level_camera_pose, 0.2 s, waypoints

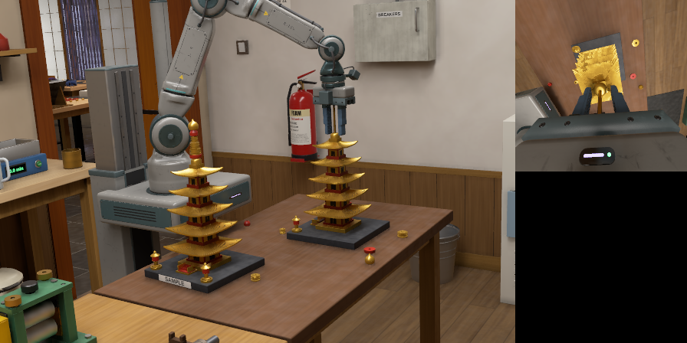R 193 330 1908, 0 100 0, 72 0 -69, 35. Base. Camera 631, -1 22 98, 100 6 0
R548582727500600500572500431035 B500500500

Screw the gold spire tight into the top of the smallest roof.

R548582727501600500599500512035
